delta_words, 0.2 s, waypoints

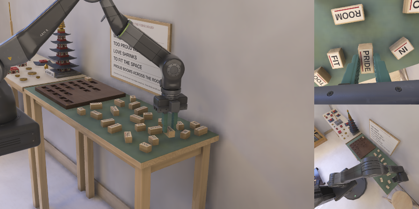R 60 537 1249, 0 100 0, 93 0 38, 23. Base. Camera 1324, 1 34 94, 100 -3 0

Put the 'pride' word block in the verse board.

R left 50 up 30 away 90 tipaway 0 close 13 B500500500
